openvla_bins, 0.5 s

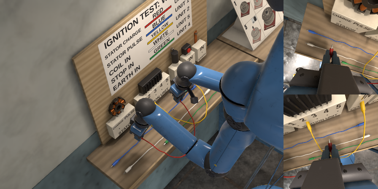R 156 16 1842, -7 47 88, 77 -54 34, 11. L -10 168 1740, -10 53 84, 54 -68 50, 11. Base. Camera 2397, -12 -65 -75

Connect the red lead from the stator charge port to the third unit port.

86 128 166 123 116 107 0 91 123 169 132 148 151 0 128 128 128
